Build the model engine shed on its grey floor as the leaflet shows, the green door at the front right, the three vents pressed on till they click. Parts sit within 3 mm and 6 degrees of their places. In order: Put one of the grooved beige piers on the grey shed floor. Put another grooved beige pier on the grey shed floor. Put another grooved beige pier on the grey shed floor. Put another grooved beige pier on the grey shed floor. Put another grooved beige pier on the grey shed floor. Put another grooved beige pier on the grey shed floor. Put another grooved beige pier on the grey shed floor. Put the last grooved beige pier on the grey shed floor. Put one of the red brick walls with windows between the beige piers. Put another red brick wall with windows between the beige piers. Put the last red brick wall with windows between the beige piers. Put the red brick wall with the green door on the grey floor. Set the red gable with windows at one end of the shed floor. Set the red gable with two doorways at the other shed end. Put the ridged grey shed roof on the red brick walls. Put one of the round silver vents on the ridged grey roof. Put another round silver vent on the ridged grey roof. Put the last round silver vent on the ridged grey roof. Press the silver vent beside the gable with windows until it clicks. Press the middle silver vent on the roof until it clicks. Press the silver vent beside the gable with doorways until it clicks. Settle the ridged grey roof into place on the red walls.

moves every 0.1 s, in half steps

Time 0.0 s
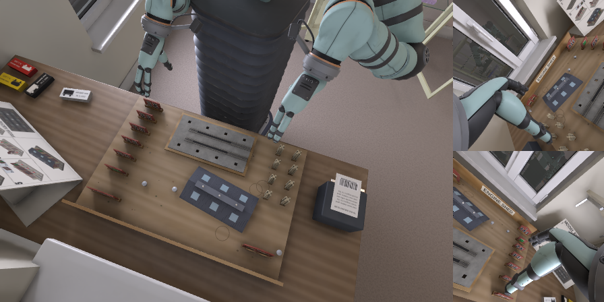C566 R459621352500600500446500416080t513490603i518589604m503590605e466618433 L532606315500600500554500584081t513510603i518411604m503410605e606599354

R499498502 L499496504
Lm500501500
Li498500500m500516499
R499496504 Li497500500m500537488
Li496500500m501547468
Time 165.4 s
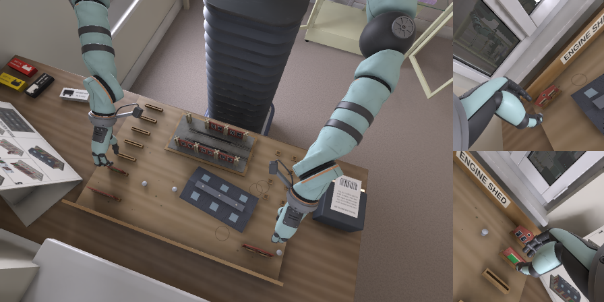C566 R422660314498600493466493406022t513522605i517557606m503557605e426583405 L534648264500600500533500594020t513483604i513438606m506464562e578576345

hold
B501500500
B507500500
B515500500
B517500500
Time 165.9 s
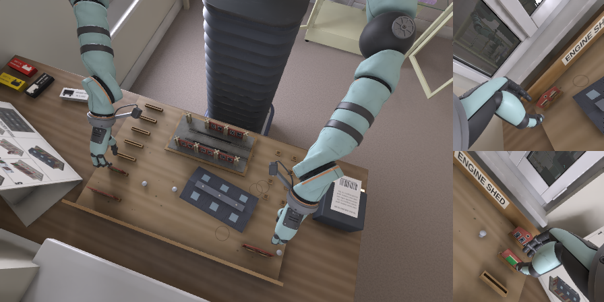C566 R421659312497600492466492406022t513522605i517557606m503557605e425583402 L534647262500600499533501594020t513483604i513438606m506464562e576576342

B510500500
hold
hold
hold
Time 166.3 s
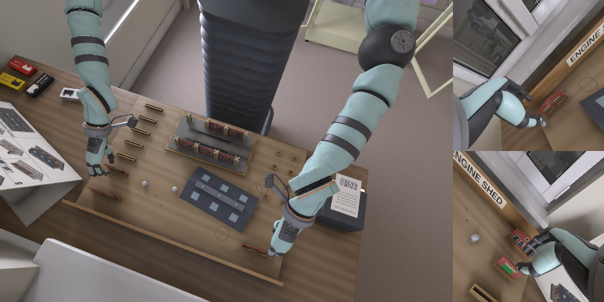C566 R420660308498600493466493406022t513522605i517557606m503557605e423583400 L532648258500600500533500594020t513483604i513438606m506464562e577576339

hold
hold
hold
hold
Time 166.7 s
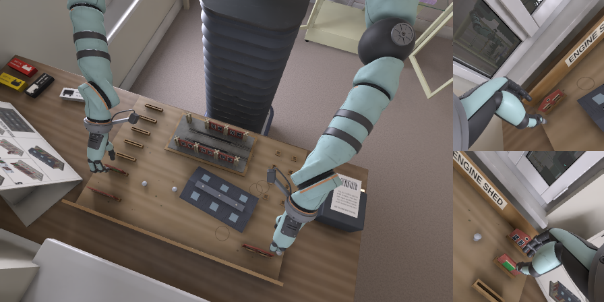C566 R420660309498600493466493406022t513522605i517557606m503557605e424583400 L533648259500600500533500594020t513483604i513438606m506464562e576576340

hold
hold
R504498508
R504506508
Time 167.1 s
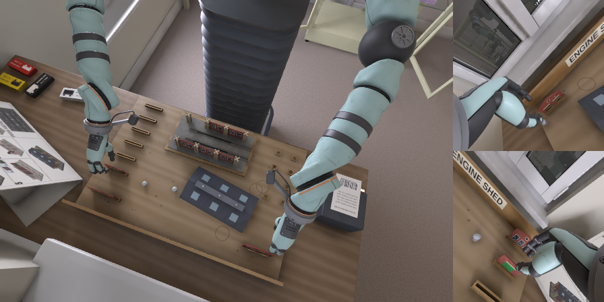C566 R420660309498600493466492406022t513522605i517557606m503557605e424583400 L532648259500600500533500594020t513483604i513438606m506464562e576576340

R502516505
R501522503
R501514503
hold
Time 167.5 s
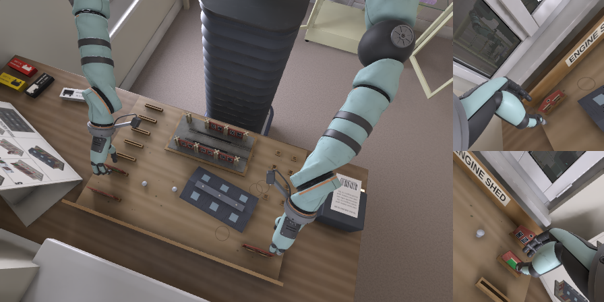C566 R420664309498600493466493406022t513522605i517557606m503557605e426585399 L532648259500600500533500594020t513483604i513438606m506464562e576576340

hold
hold
hold
hold
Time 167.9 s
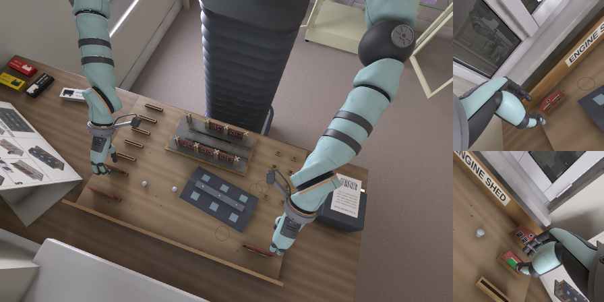C566 R420664310498600493466493406022t513522605i517557606m503557605e426585399 L532648259500600500533500594020t513483604i513438606m506464562e576576340

hold
R502508501500498500500t500507500i500493500m500495500
R502518501
R503520503t500507500i500492500m500495500
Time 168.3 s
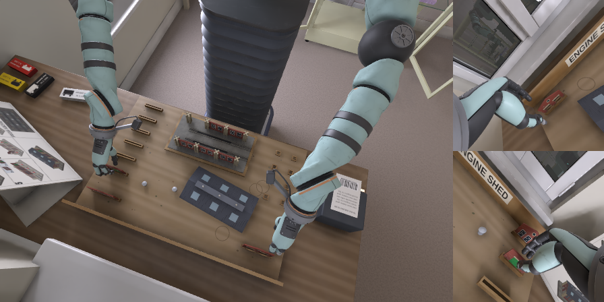C566 R420667309498600493467493406012t513527605i517551606m503553605e429586398 L532648259500600500533500594020t513483604i513438606m506464562e576576340

R503514503t500506500i500492500m500495500
R500506504t500506500i500493500m500495500
Rt500506500i500493499m500495500
Rt500506500m500494500
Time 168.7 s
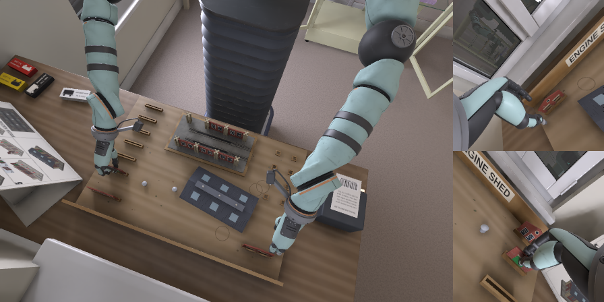C566 R420669309498600493467493406001t513532605i518545606m503547606e432588397 L532648259500600500533500594020t513483604i513438606m506464562e576576340

Rt500501499m500494500
Rt500506498i500495498m500499499
R501496503t501511496i500492497m500499498
R501490503t501516494i499490496m500499498
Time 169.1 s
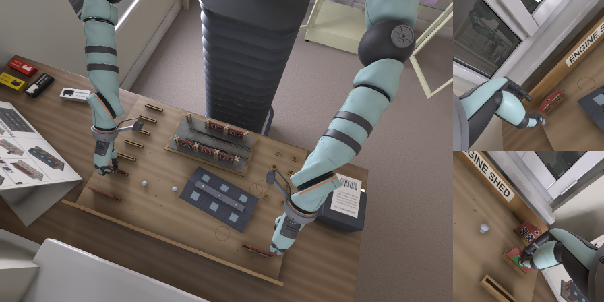C566 R420669309498600493467493406000t513533605i518544606m503545605e432588397 L532648259500600500533500594020t513483604i513438606m506464562e576576340

R501482503t501516494m500497498
R502476505i498489496
R502474505
R500482504t502514495
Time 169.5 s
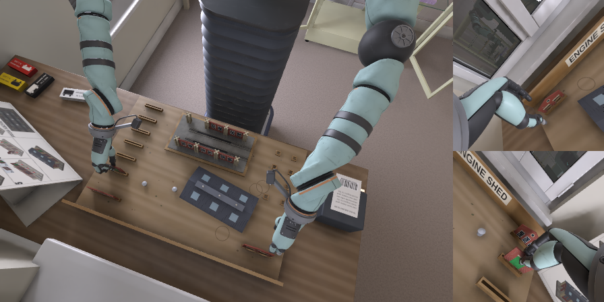C566 R420665309498600493467493406000t512534605i517544606m503546605e428586399 L532648259500600500533500594020t513483604i513438606m506464562e576576340

hold
hold
R503496503
hold
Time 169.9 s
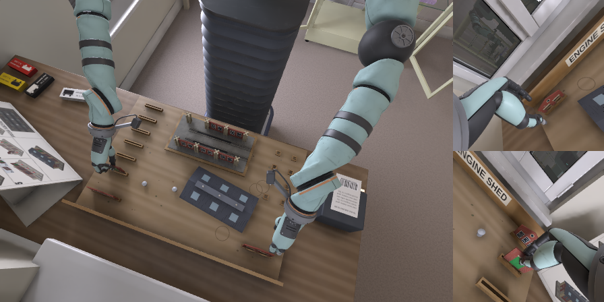C566 R420665309498600493467493406000t512534605i516544606m503546605e427586399 L532648259500600500533500594020t513483604i513438606m506464562e576576340

hold
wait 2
R502468505
R510440508501502498500
R527428521500502496500e450470526
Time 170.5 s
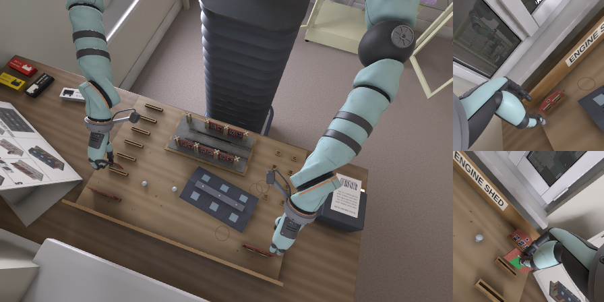C566 R422657310499600493466493406000t512534605i516544606m503546605e422583401 L532648259500600500533500594020t513483604i513438606m506464562e576576340

R546430536498502495500
R565448550498502495500
R580472555
R585490559500502496500
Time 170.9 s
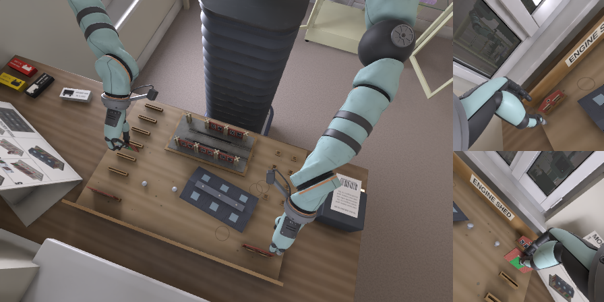C566 R437648321501600491465492407000t512534605i516544606m503546605e414582410 L532648259500600500533500594020t513483604i513438606m506464562e576576340

R587496560498502495500
R585498559498502495500e507528522
R585500559500502496500e511528517
R585500559500502496500e517534517
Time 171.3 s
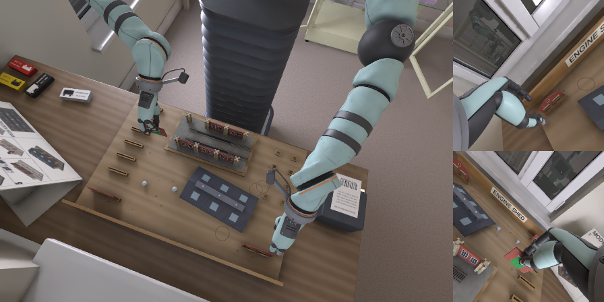C566 R455648334504599490463492408000t512534605i516544606m503546605e415588416 L532648259500600500533500594020t513483604i513438606m506464562e576576340

R584498561498502495500e522540517
R585496559e528542517
R583498559499502497500e533542514
R574498553500502496500
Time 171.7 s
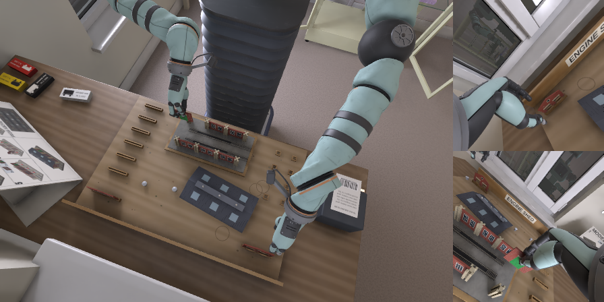C566 R474648347507599488461492408000t512534605i516544606m503546605e421598420 L532648259500600500533500594020t513483604i513438606m506464562e576576340

R562500545500502496500
R540512530
R518522515
R506520507
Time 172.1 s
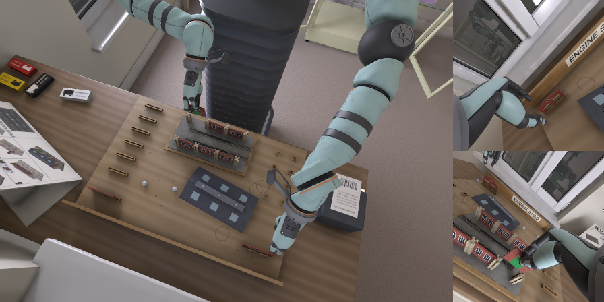C566 R481651352508599488460492409000t512534605i516544606m503546605e426604423 L533648259500600500533500594020t513483604i513438606m506464562e576576340

R501512503
hold
R499498502498500499500
hold
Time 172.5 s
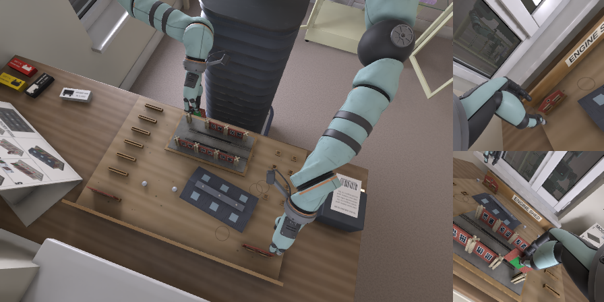C566 R481652352509599487460492409000t512534605i516544606m503546605e427604423 L532648259500600500533500594020t513483604i513438606m506464562e576576340

hold
hold
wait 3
R500500500
R500502500
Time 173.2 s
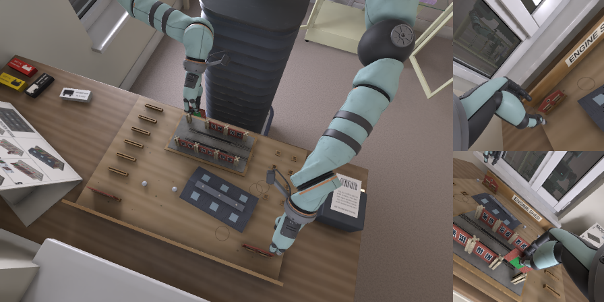C566 R481653352508599487460492409000t512534605i516544606m503546605e427604423 L532648259500600500533500594020t513483604i513438606m506464562e576576340

R499504502
R499506502
R499504502
R497502503
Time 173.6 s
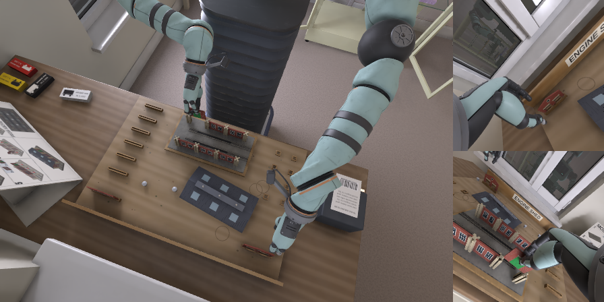C566 R481654352509599487460492409000t512534605i516544606m503546605e427604424 L533648259500600500533500594020t513483604i513438606m506464562e576576340

R497504503
R499508502e498496495
hold
hold
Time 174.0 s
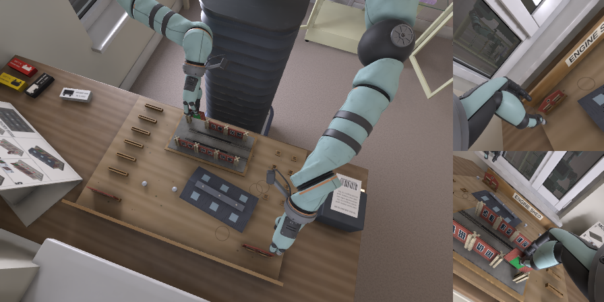C566 R480656352509599487460492409000t512534605i516544606m503546605e426604423 L532648259500600500533500594020t513483604i513438606m506464562e576576340

hold
hold
Rm501498499
hold
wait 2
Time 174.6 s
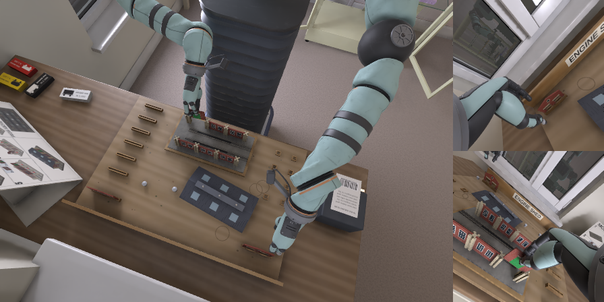C566 R480656352509599487460492409000t512534605i516544606m504546605e426604423 L533648259500600500533500594020t513483604i513438606m506464562e576576340

R501500503
R504506501502500505500
R508516501504500512500
R508524501504500512500
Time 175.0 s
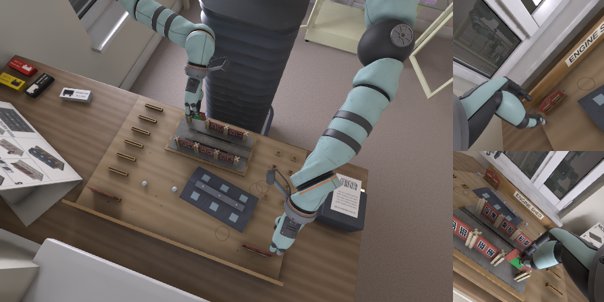C566 R481658352504599489460491409000t512534605i516544606m504546605e429605422 L532648259500600500533500594020t513483604i513438606m506464562e576576340

R506528500503500510500
R504528501
R501526503
R499518502
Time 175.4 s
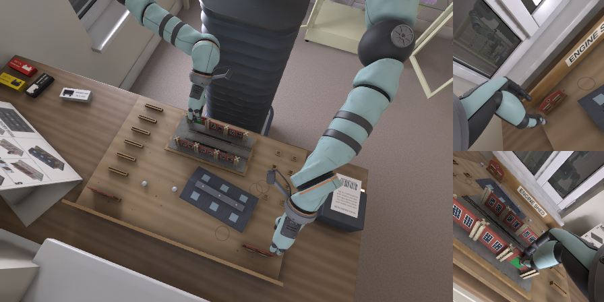C566 R482665351500600490461491408000t512534605i516544606m504546605e432607422 L533648259500600500533500594020t513483604i513438606m506464562e576576340

R499510502
Re498496493
hold
Rt504515495m500497499
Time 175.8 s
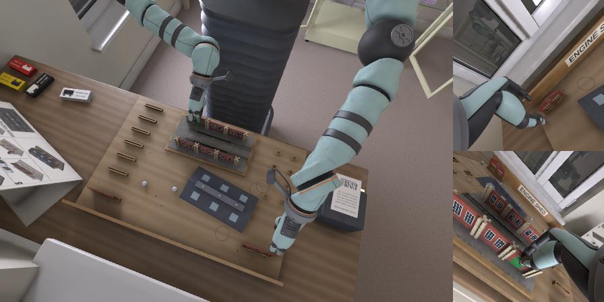C566 R482666351500599490461491408000t512534605i516544606m504546605e432607421 L533648259500600500533500594020t513483604i513438606m506464562e576576340

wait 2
Rt502508497i500495498m500498499
R499496502t499500500i500501500m500500499
Rt500499500m500501500
Rt500498500i500501500m500502500
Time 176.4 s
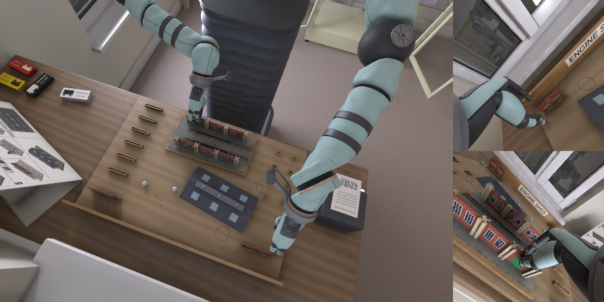C566 R482666351500600490461491408001t512532605i517546606m504547605e432607421 L533648259500600500533500594020t513483604i513438606m506464562e576576340

Rt500498500i499501500m500503500
R501492503t500497500i499502500m500503500
R501468503t501493499i500509499m500508500
R499440502t501491499i501512499m500510500
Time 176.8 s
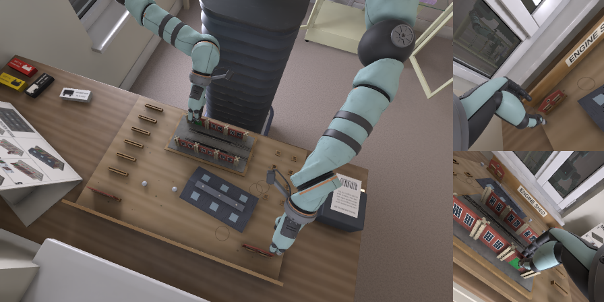C566 R482663352500600490461491408008t512529605i516548606m504551605e432607421 L533648259500600500533500594020t513483604i513438606m506464562e576576340

R493422495i501509499m500507500e483486494
R483420487502498501500i501505500m500502500e478478485
R462444471i501501500e471468481
R436472453e463458478
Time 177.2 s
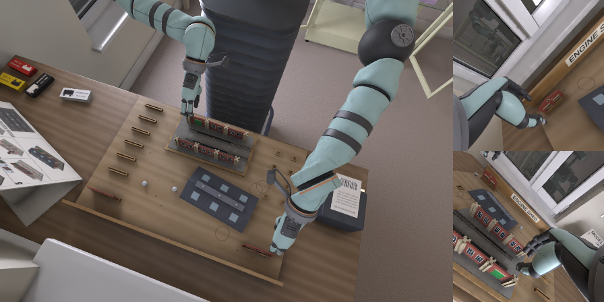C566 R477649348500600491462492408022t512522604i517557605m504557605e427602419 L533648259500600500533500594020t513483604i513438606m506464562e576576340

R424488442501498503500e462454477
R417494437e466454477
R415496436e472456477
R417496437500498500500
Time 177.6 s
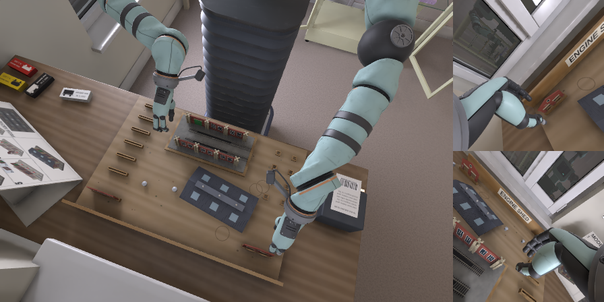C566 R459648334499600492463492408022t512522604i518557605m504557605e419592414 L532648259500600500533500594020t513483604i513438606m506464562e576576340

R419496438
R417496437499498502500
R417496435501498503500
R417496435
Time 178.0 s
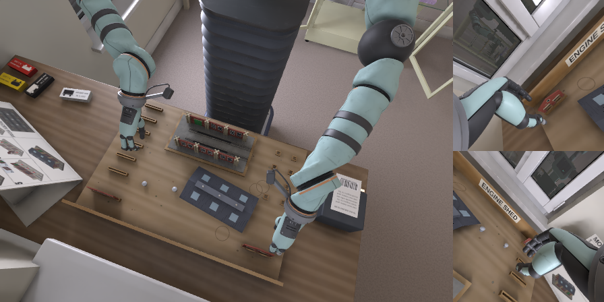C566 R441648319499600493464493407022t512522604i518557605m504557605e417585409 L532648259500600500533500594020t513483604i513438606m506464562e576576340

R419496438500498500500
R420498440499498502500e521470450
R430498446499498502500e529476451
R446500456
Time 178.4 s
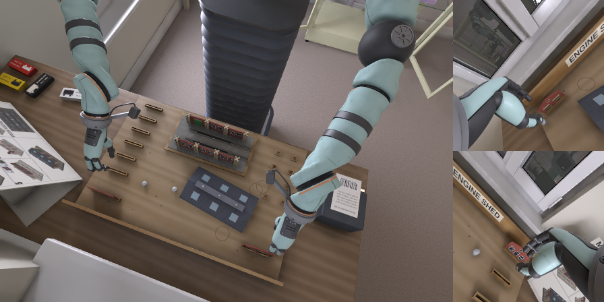C566 R423648305499600493466493406022t512522604i518557605m504557605e421579399 L532648259500600500533500594020t513483604i513438606m506464562e576576340

R470514478
R489524494
R499518502501500503500
R502506505
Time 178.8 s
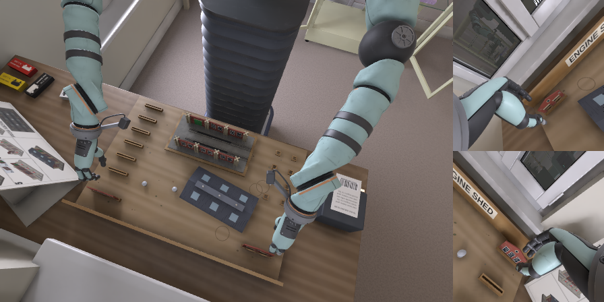C566 R419652302498600494466493406022t512522604i518557605m504557605e427580395 L532648259500600500533500594020t513483604i513438606m506464562e576576340

hold
hold
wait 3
R501494503 L500494504
Re496504499 Le503504497
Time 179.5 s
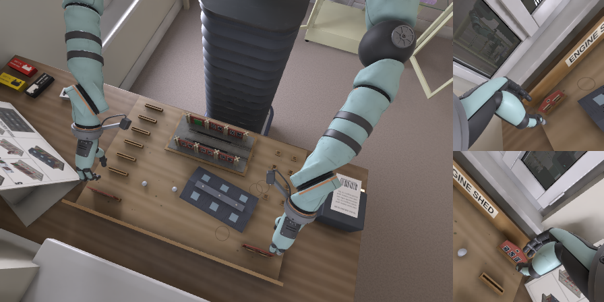C566 R419652302498600494466493406022t512522604i518557605m504557605e427580395 L532648259500600500533500594020t513483604i513438606m506464562e576576340

Re489508500 Le511508493
Re487512501 Le515512493
Re484512503 L501492503e515512493
Re484514503 Le518514492
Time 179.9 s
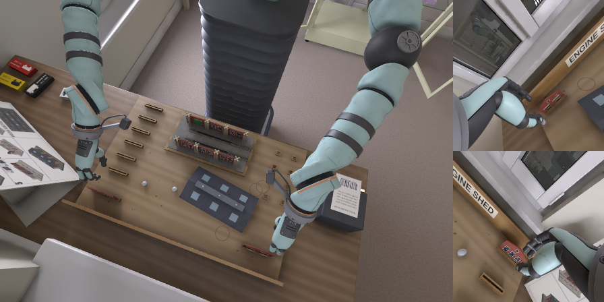C566 R419652302498600494466493406022t512522604i518557605m504557605e424582396 L532647259500600500533500594020t513483604i513438606m506464562e580578338

Re482516504 Le518516492
R501492503e480518503 Le519518490
R501492503e478518502 Le521518489
Re478520502 Le519520488
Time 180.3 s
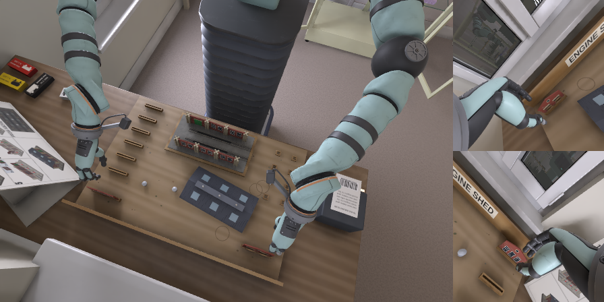C566 R419652302497600494466493406022t512522604i518557605m504557605e418586397 L532647259500600500533500594020t513483604i513438606m506464562e586582336

Re478522502 Le519522488
Re478524501 Le519522488
Re478524501 L501492503e518524487
Re479524499 L501492503e518524487
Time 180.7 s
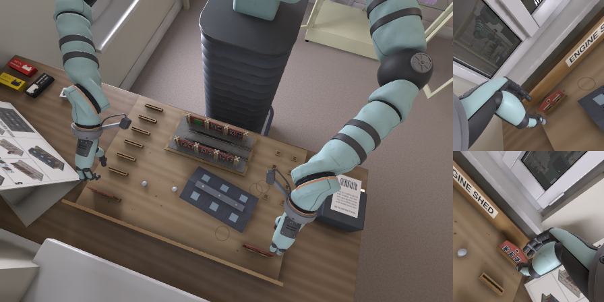C566 R419652302497600494466493406022t512522604i518557605m504557605e413591398 L532647259500600500533500594020t513483604i513438606m506464562e591587333

Re479524499 Le516524487
Re480524497 Le514524486
Re482526497 Le513524488
Re482524496 Le511524487
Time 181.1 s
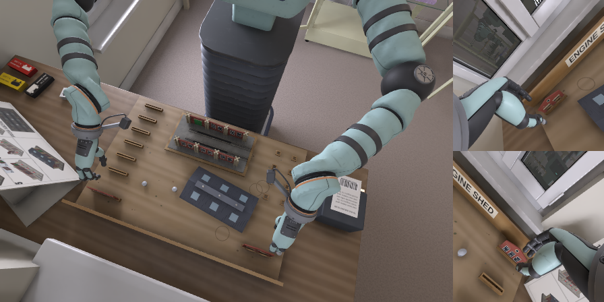C566 R419652302497600494466493406022t512522604i518557605m504557605e408597398 L532647259500600500533500594020t513483604i513438606m506464562e596592330

Re482524496 Le509524486
Re485526494 Le509526486
Re485524494 L501496503e507524488
Re487522495 Le507522488
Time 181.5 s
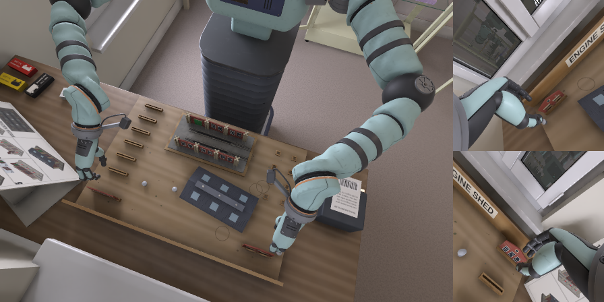C566 R419651302497600494466493406022t512522604i518557605m504557605e404602398 L532647259500600500533500594020t513483604i513438606m506464562e599597328

R501498503e488520493 Le504522489
Re489520494 Le502520490
Re491518495 L501498503e502518490
R501498503e494516493 Le499516491
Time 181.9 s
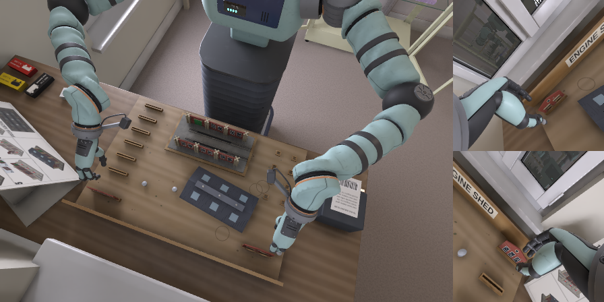C566 R419651302497600494466493406022t512522604i518557605m504557605e401606397 L533647259500600500533500594020t513483604i513438606m506464562e601601326

Re496514494 L499500502e498516493
Re498512495 Le496514492
R501500503 L501500503
Re500508496 Le497508497
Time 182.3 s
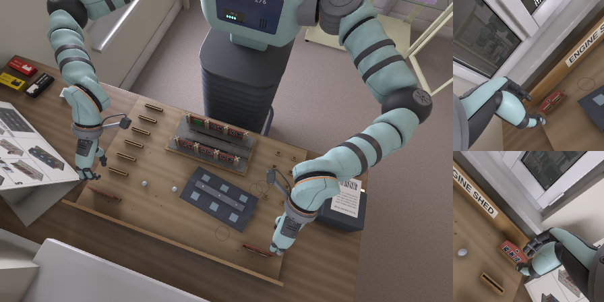C566 R419652302498600494466493406022t512522604i518557605m504557605e399608396 L532647259500600500533500594020t513483604i513438606m506464562e602604324

hold
hold
hold
hold
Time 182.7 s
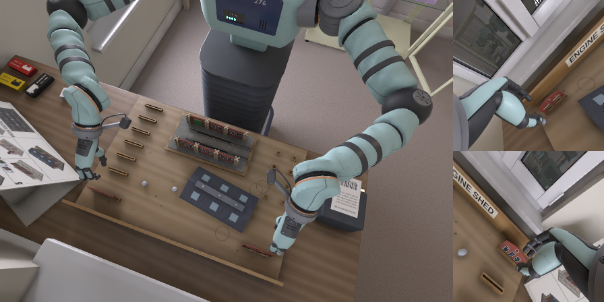C566 R419652302498600494466493406022t512522604i518557605m504557605e399608396 L533647259500600500533500594020t513483604i513438606m506464562e602604324

hold
R497492490
R493486478
R487490461
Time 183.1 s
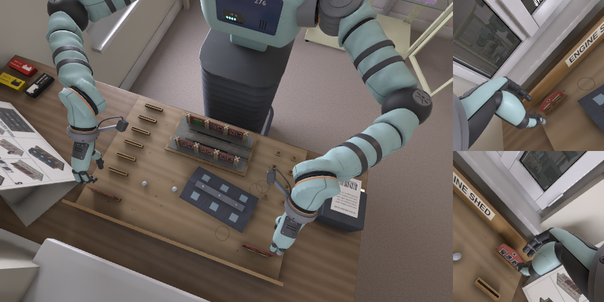C566 R417650298498600494466494406022t512522604i518557605m504557605e400607395 L532647259500600500533500594020t513483604i513438606m506464562e602604324

R483500449498498499500
R487518459
R492534476
R496540492
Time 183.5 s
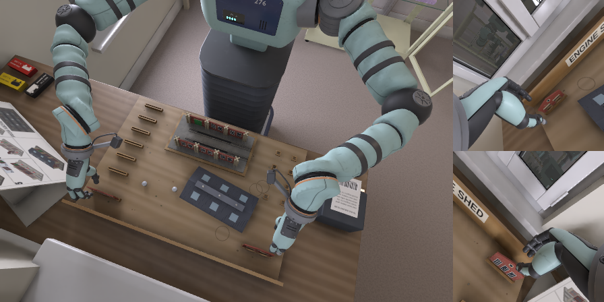C566 R415656290498600494467493406022t512522604i518557605m504557605e405610388 L533647259500600500533500594020t513483604i513438606m506464562e602604324

R500536500
R501522503
hold
hold
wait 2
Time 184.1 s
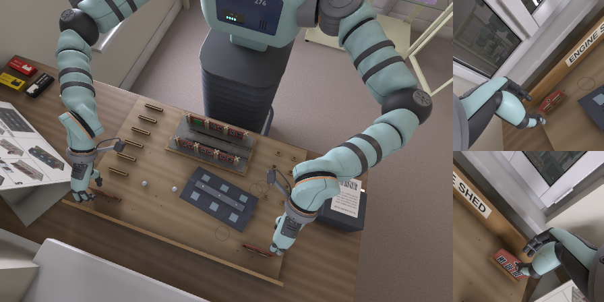C566 R415660290498600493467493406022t512522604i518557605m504557605e406613388 L533647259500600500533500594020t513483604i513438606m506464562e602604324

hold
hold
R500508504t500505500i500496500m500496500
R502520505
R502522505i500495500m500495500
